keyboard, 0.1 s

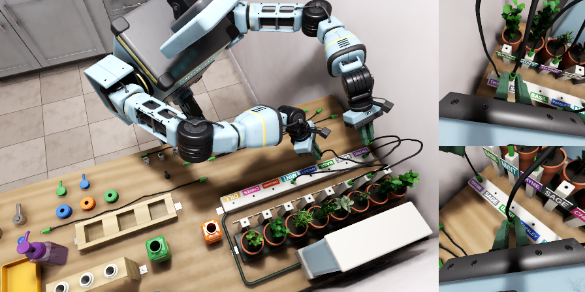R 358 864 439, 62 75 -22, -29 -4 -96, 13. L 509 800 463, 39 75 -53, -88 13 -46, 13. Base. Camera 1833, 2 88 48, 100 -2 0

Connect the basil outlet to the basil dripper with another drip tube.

R> d11 f3 s4 e1 l1 x13 L> d15 f4 s15 k2 q3 x13
